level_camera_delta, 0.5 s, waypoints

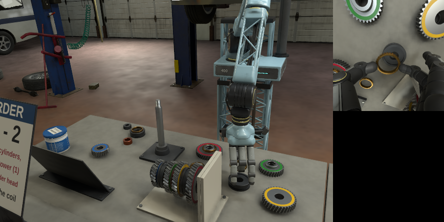R 230 627 904, -1 100 1, -6 1 -100, 51, tips 0 -39 161, 30 94 176, 0 35 162, -30 95 176. Base. Camera 1628, -3 40 92, 100 7 0

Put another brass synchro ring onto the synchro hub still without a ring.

R501532482498498499485t500507498i500500500m500490496r500500500
